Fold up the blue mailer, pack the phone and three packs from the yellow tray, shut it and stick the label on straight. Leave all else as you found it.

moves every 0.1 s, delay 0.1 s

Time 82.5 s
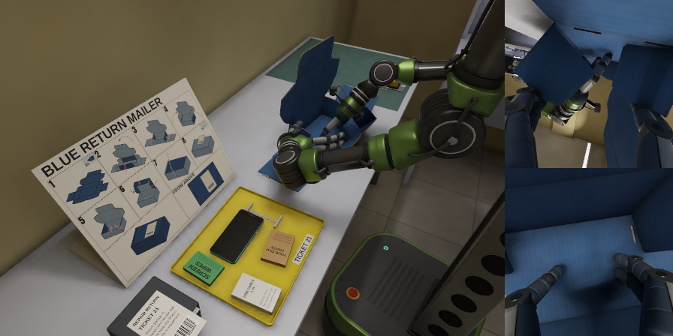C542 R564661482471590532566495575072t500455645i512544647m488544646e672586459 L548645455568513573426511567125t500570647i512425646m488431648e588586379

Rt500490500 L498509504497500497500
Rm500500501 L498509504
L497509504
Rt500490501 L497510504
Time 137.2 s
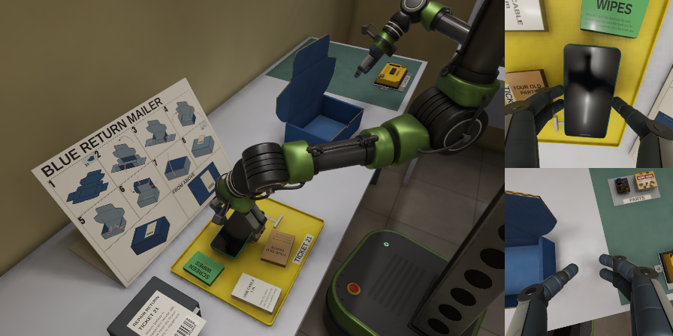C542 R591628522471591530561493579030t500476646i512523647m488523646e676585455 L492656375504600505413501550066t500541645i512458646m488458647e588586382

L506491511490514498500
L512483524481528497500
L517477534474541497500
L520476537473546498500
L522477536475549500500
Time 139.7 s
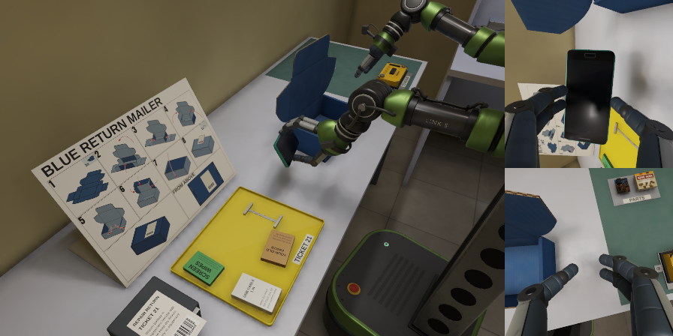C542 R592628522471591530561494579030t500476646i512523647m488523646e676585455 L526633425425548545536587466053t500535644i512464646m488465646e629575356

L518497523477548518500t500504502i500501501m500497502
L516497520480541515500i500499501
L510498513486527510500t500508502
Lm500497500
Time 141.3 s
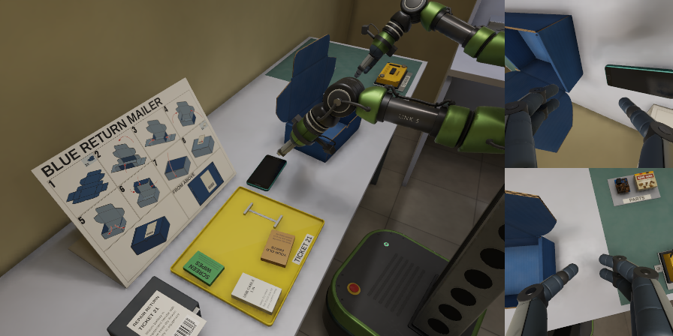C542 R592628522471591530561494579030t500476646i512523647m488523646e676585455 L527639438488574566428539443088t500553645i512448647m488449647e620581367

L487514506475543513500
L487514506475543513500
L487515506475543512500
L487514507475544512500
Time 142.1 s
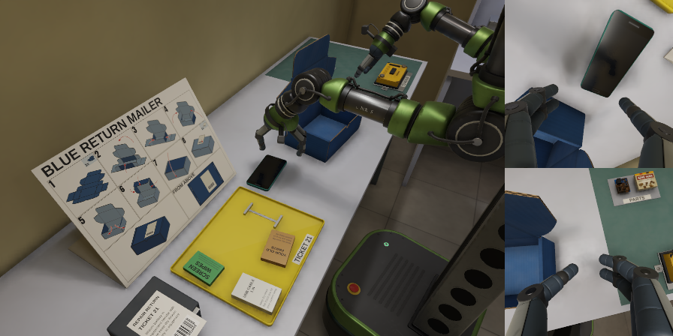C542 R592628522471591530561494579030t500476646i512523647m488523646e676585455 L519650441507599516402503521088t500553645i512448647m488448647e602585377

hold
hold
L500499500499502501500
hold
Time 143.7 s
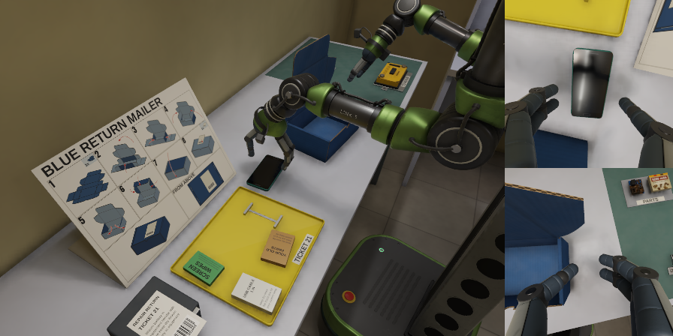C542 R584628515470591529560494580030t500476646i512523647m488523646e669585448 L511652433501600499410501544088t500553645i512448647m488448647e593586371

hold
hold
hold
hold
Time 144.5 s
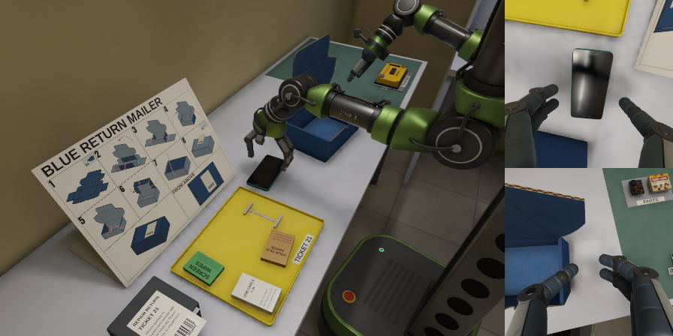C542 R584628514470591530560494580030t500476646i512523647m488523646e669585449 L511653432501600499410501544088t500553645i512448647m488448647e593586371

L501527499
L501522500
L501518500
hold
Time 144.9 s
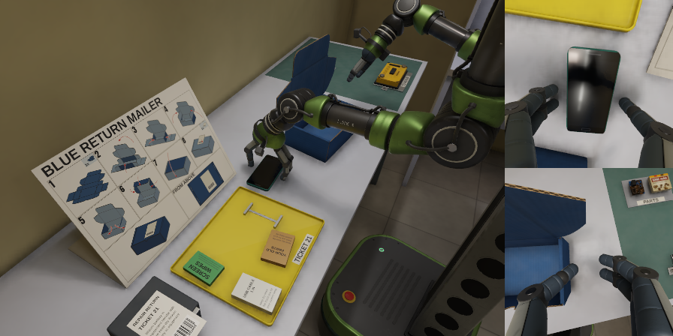C542 R584628514470591530560494580030t500476646i512523647m488523646e669585449 L511662432501600499410501544088t500553645i512448647m488448647e591586372

L501506499
Lt500491500i500509500m500509500
Lt500487500i500512500m500513500
Li500513500
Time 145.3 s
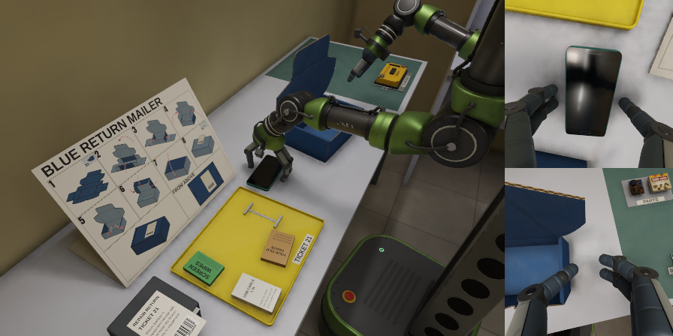C542 R584628514470591530560494580030t500476646i512523647m488523646e669585449 L511663433501600499410501544086t500552645i512448646m488449646e591586373

Lt500487500i500513500m500513500
Lt500487500i500513500m500513500
Li500513501m500512501
Lt500497500i500502500m500502500
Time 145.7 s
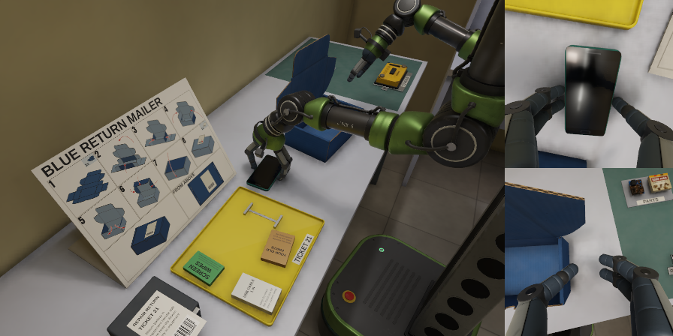C542 R584628514470591530560494580030t500476646i512523647m488523646e669585449 L511663433500600500410501544067t500542645i512458646m488458646e591586373

Lt500494500i500504500m500504500
Lt500491500i500505500m500506500
Li500506500
Lt500490500i500508500m500509500
Lt500491499
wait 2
L501504498
L501502498
L501500498
L501498498
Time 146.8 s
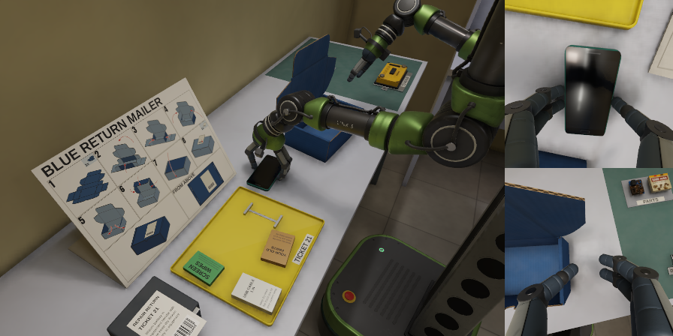C542 R584628514470591530560494580030t500476646i512523647m488523646e669585449 L511663433501600500410501544067t500541645i512458646m488458646e591586373

L501496498
L501495499
L501494499
L501494499
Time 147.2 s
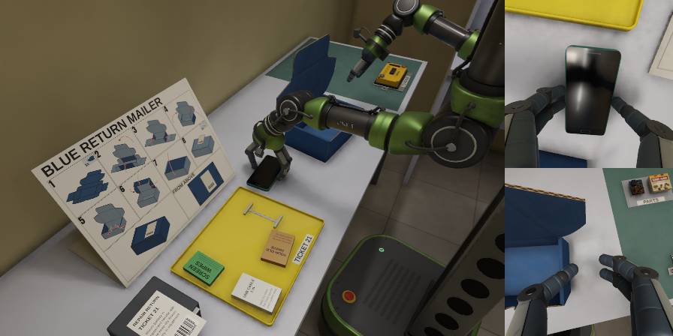C542 R584628514470591530560494580030t500476646i512523647m488523646e669585449 L511662432501600499410501544065t500541645i512459647m488459647e591586372

L501496499t500493499i500507499m500507499
L500496500t500494500i500506500m500505500
L500496500i500504500
Lt500495500
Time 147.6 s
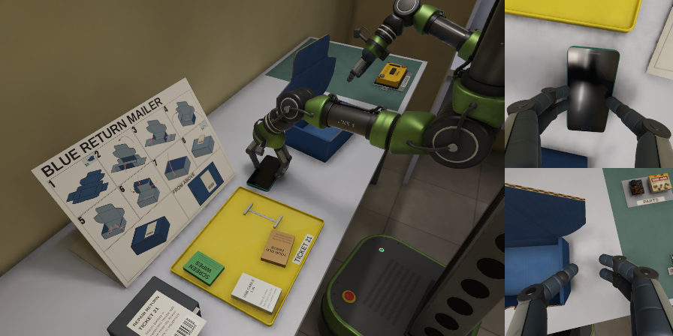C542 R584628514470591530560494580030t500476646i512523647m488523646e669585449 L511661432501600499410501544052t500534644i512465646m488465646e592586372

Lm500504499
hold
Lt500503501i500501500m500501500
Lt500504501m500499501
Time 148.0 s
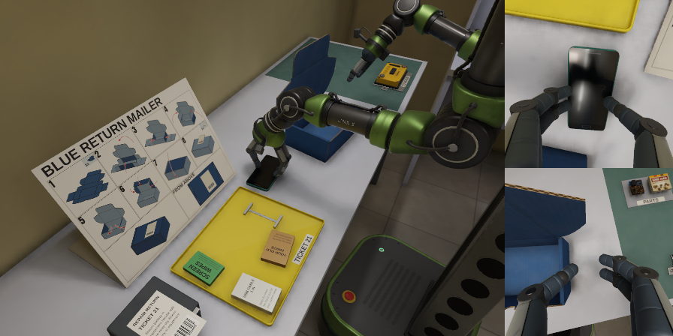C542 R584628514470591530560494580030t500476646i512523647m488523646e669585449 L511660432501600499410501544044t500529644i512468646m488469646e592586372

L501499500t500511501i500492500m500492501
L502496502t500517500i500484500m500484500
L503494504t500517500i500483500m500483500
L504492505
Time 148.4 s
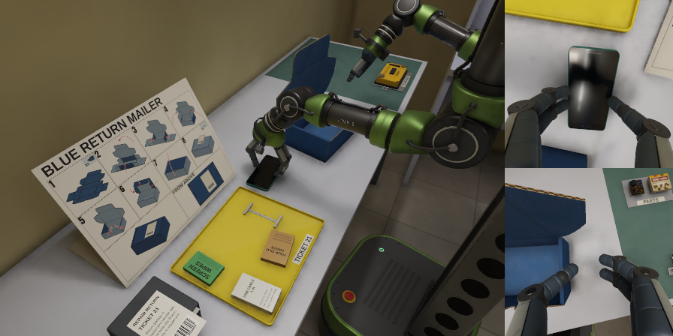C542 R584628514470591530560494580030t500476646i512523647m488523646e669585449 L511660433501600499410501544060t500539646i512462647m488462647e592586372

L503493505
hold
hold
hold
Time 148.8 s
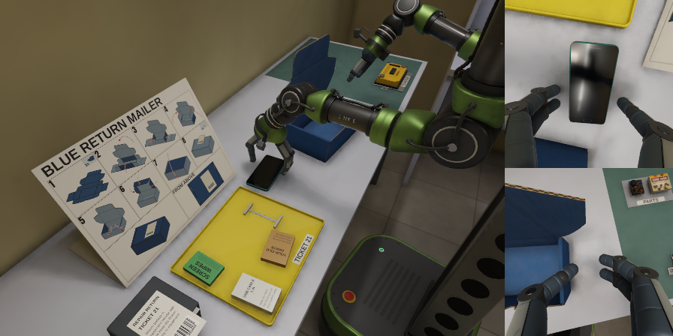C542 R584628514470591530560494580030t500476646i512523647m488523646e669585449 L511658434501600499410501544083t500551645i512451646m488450647e592586372

L501499500
hold
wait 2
B499505500
B496516500
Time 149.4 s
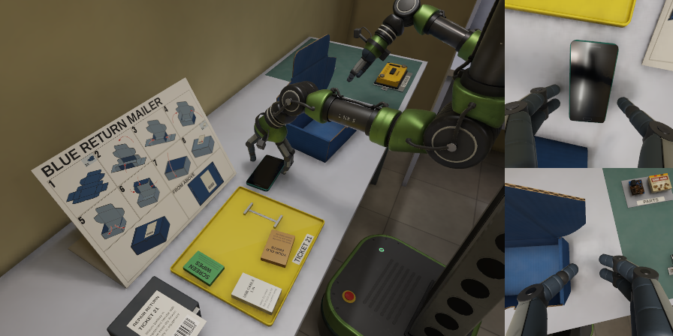C542 R584628514470591530560494580030t500476646i512523647m488523646e669585449 L512658434501600499410501544083t500551645i512451646m488450647e592586372

B493529500
B491536500
B492531500
hold
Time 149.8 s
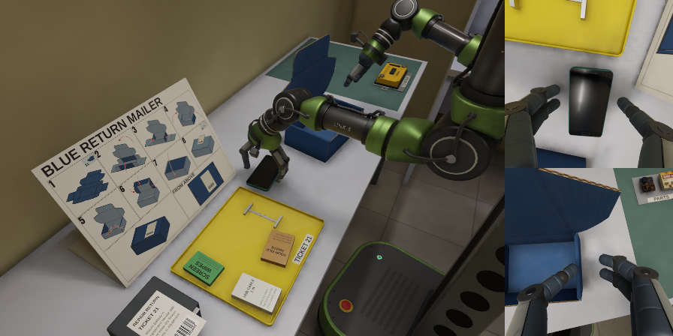C542 R578628503470591529560494580030t500476646i512523647m488523646e665585440 L506658424501600499410501544083t500551645i512451646m488450647e587586363

hold
hold
hold
hold
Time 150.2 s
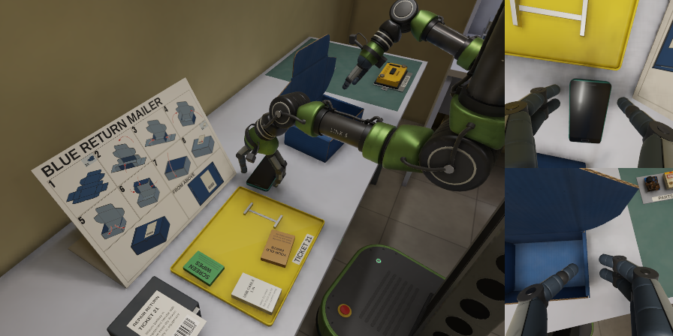C542 R578628502470591529560494580030t500476646i512523647m488523646e663585436 L506657422501600499410501544083t500551645i512451646m488450647e585586359

hold
hold
hold
hold
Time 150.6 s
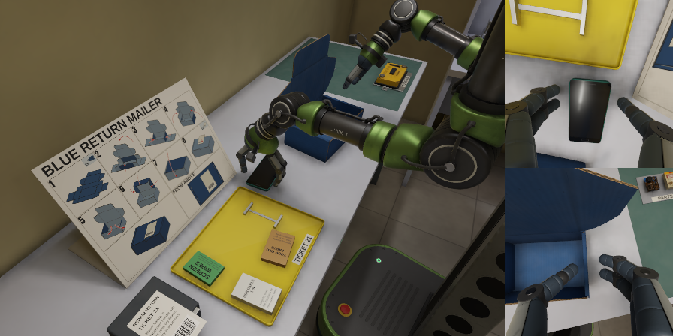C542 R577628501470591530560493580030t500476646i512523647m488523646e663585436 L505658422501600500410501544083t500551645i512451646m488450647e585586360

hold
hold
hold
hold
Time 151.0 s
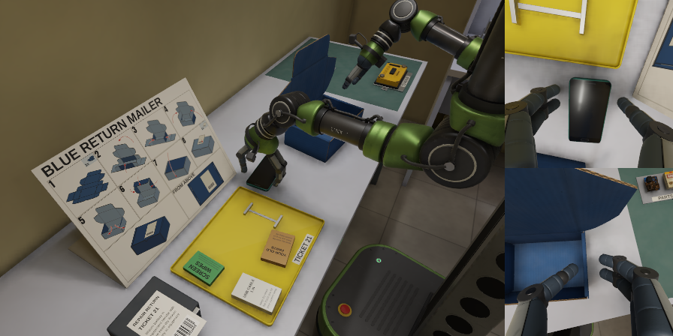C542 R578628502470591529560494580030t500476646i512523647m488523646e663585436 L505658422501600499410501544083t500551645i512451646m488450647e585586359

hold
L500507498
L500515498
L500520498
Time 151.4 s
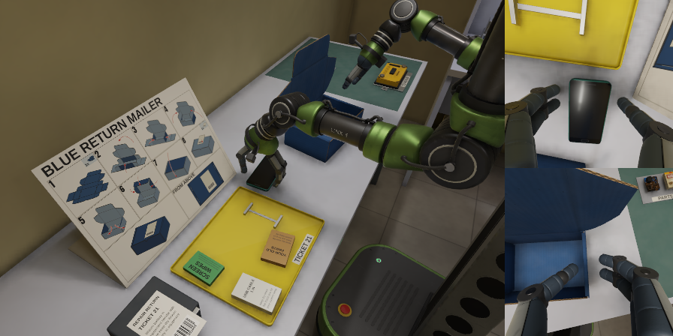C542 R577628501470591530560493580030t500476646i512523647m488523646e663585436 L505659422501600499410501544083t500551645i512451646m488450647e585586359

L500519499
L500513499
hold
Lt500492500i500509500m500509500
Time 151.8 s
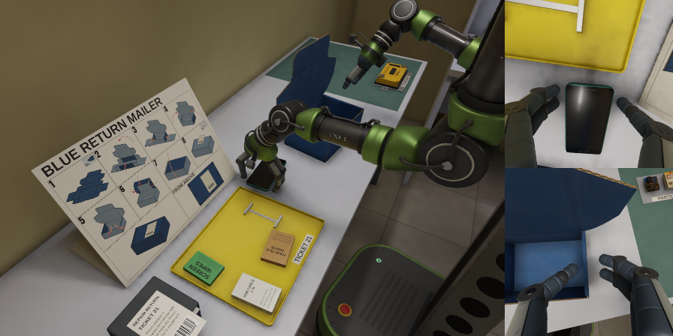C542 R578628501470591530560494580030t500476646i512523647m488523646e663585436 L505663422501600500410501544083t500550645i512450646m488449646e584586360

Lt500488500i500513500m500513500
Lt500487500
Lt500487500i500513500m500513500
Lt500488500i500511500m500513500
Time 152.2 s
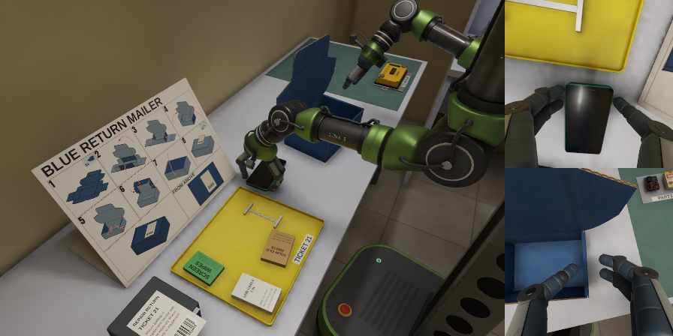C542 R578628501470591530560494580030t500476646i512523647m488523646e663585436 L505663422500600500410500544070t500544645i512457646m488456646e584586360

Lt500497500i500502500m500502500
Lt500494500i500504500m500503500
Lt500491499i500506500m500505500
hold
Lt500490499i500508500m500507500
Li500509500
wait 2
L501506495
L499506492
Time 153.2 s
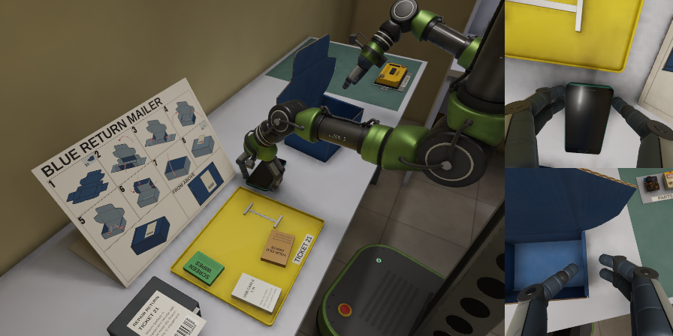C542 R578628501470591530560494580030t500476646i512523647m488523646e663585436 L505663422501600500410501544067t500542645i512458646m488458646e584586360

L498506489
L497506488
L498504489
L499503491
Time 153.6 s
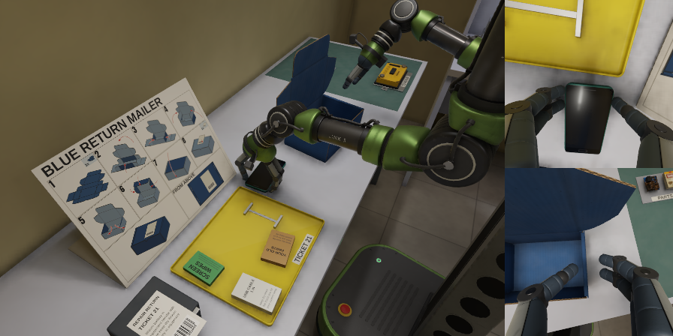C542 R578628502470591529560494580030t500476646i512523647m488523646e663585436 L504663420501600500410501544066t500542645i512459646m488458646e584586360

L500501494
L500499496499500500500
L501497498498500501500
L501496499497500502500
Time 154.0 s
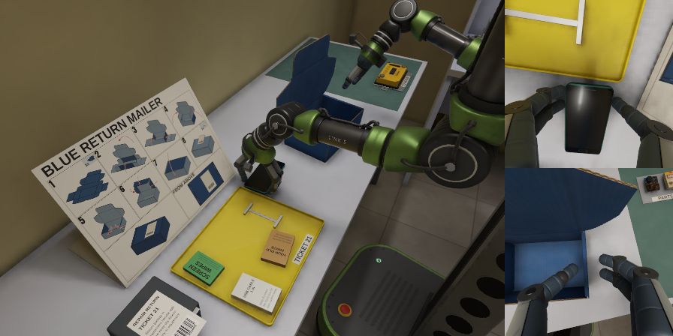C542 R577628502470591530560494580030t500476646i512523647m488523646e663585436 L504663419501600499410501544066t500542645i512459646m488458646e585586360

L501494500496500502500
L501494501496500502500
L501494500495500502500
L502494499495500502500t500493500i500507500m500507500
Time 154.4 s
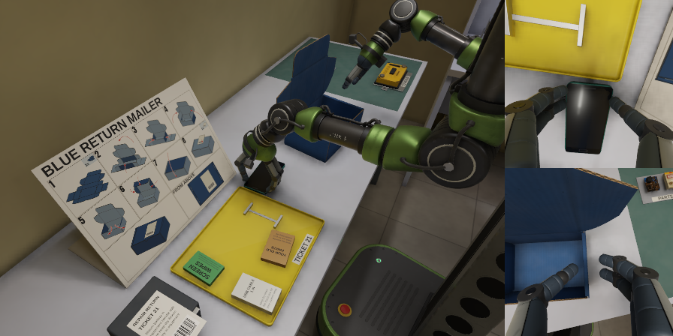C542 R577628501470591530560494580030t500476646i512523647m488523646e663585436 L504661419499600495410501544056t500536644i512464646m488462646e585586360

L501495498495500502500t500493500i500506500m500507500
L500495496496500502500t500493499i500507499m500508499
L500497493t500501501i500500501m500502500
L500498493i500498501
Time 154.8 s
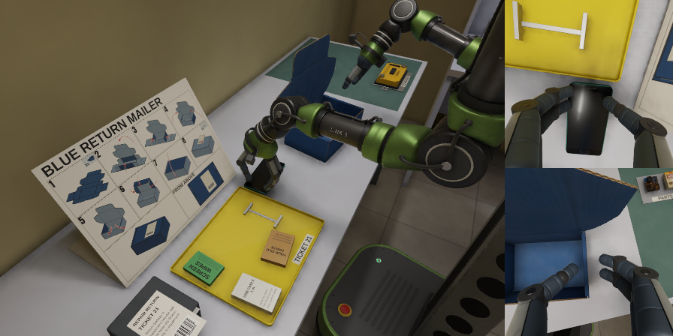C542 R577628501470591530560494580030t500476646i512523647m488523646e663585436 L504660418497599490410502544041t500528644i512471646m488470646e585586360

Li500497501m500498501
hold
Lt500501500
L501499501t500506500i500494500m500494500
L502498503502500499500t500514500i500486500m500486500
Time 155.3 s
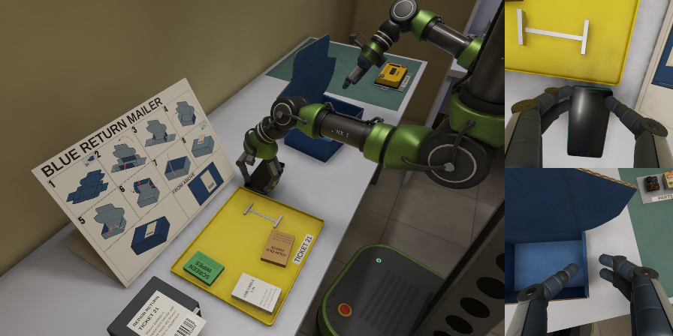C542 R577628501470591530560494580030t500476646i512523647m488523646e663585436 L504660417496599490410501544047t500532645i512468647m488468647e585586359

L503497506504500498500t500517500i500484500m500484500
L504497509505500498500
L505498510506501497500
L506499511506501497500t500502500
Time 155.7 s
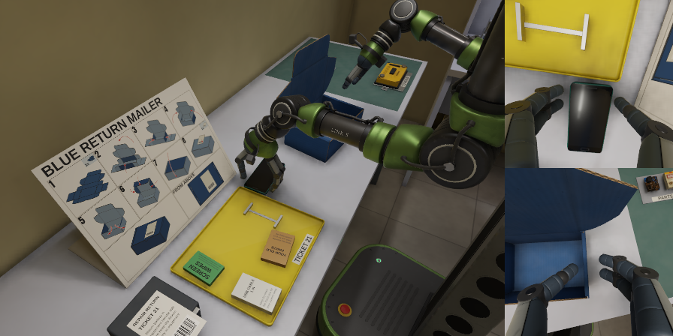C542 R577628502470591530560494580030t500476646i512523647m488523646e663585436 L504659418498600492410502544077t500548645i512454647m488454647e585586359

L505499511506501497500
Li500499500m500499500
L502501504
L501506501
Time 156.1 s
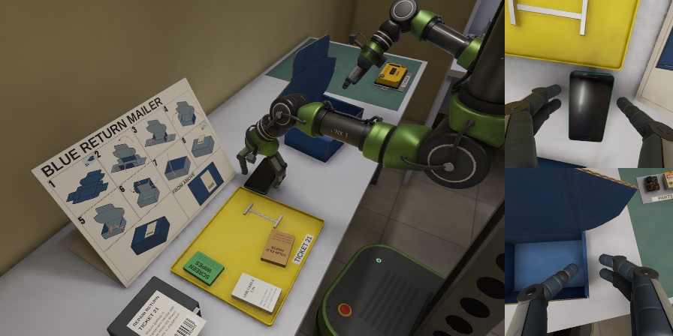C542 R577628501470591530560494580030t500476646i512523647m488523646e663585436 L506659422501600498411501545081t500550645i512452647m488452647e585586360

L501510500
L501513499
L501512499
hold
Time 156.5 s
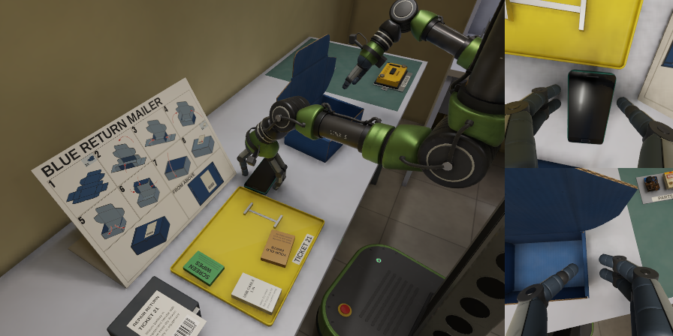C542 R577628501470591530560494580030t500476646i512523647m488523646e663585436 L506661422501600499411502545082t500550645i512451647m488451647e585586360

L501504500t500494500i500505500m500506500
Lt500488500i500511500m500512500
Li500512500m500512500
L501503499t500488500i500512500m500512500
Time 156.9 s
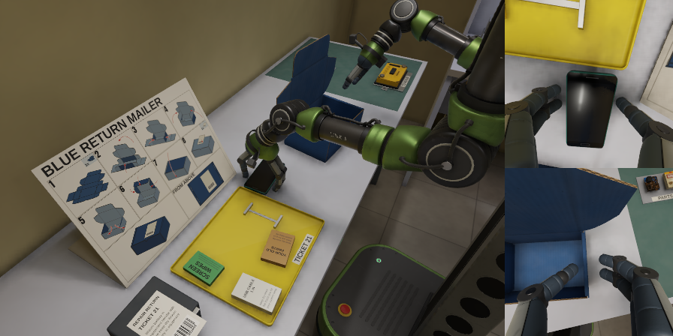C542 R578628501470591530560494580030t500476646i512523647m488523646e663585436 L506663422501600499411501545076t500547645i512453647m488455647e584586360

Lt500499500i500502500m500501500
Lt500496500m500503500
Lt500492500i500503500m500505500
Lm500506500
L503503499500499500500t500491500i500505500m500507500
L509503499500495500500
L517502500500491500500t500492499
